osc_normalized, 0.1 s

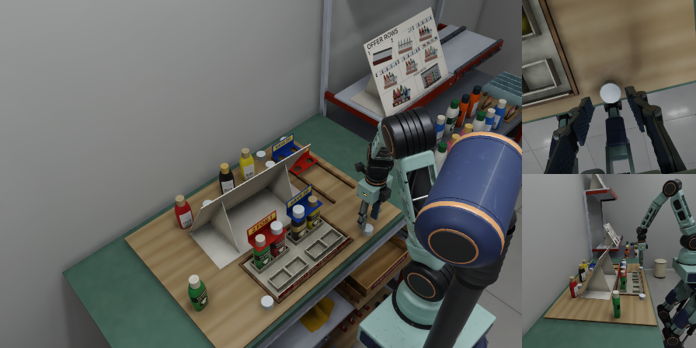R 339 -171 83, 0 1 -100, 1 -100 -1, 53. Base. Camera -199 662 1239, 57 -43 -70, -65 -76 -6

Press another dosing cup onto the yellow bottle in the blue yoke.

[0.001, 0.004, -0.005, 0.000, 0.000, 0.000, 0.24, 0.000, 0.000, 0.000]
